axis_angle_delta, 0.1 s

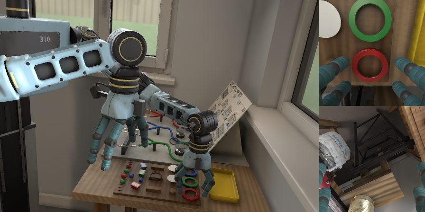R 535 -69 244, 0 0 -100, 0 100 0, 112, tips 19 -66 131, 19 66 131, -19 66 131, -19 -66 131. L 608 204 30, 0 0 -100, 88 47 0, 57, tips 19 37 131, 19 -37 131, -19 -36 131, -19 36 131. Base. Camera 868 -474 522, -49 81 -31, 83 54 9

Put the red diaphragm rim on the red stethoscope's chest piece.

right position: 0.0 0.0 0.0; rotation: -0.28 -0.96 -0.02 0.1
left position: -0.2 -0.1 -0.5; gripper: 5.7; thumb: 0.0 0.0 0.0; index: 0.0 0.1 0.0; middle: 0.0 0.0 0.0; ring: 0.0 0.0 0.0
base: 0.0 0.0 0.0
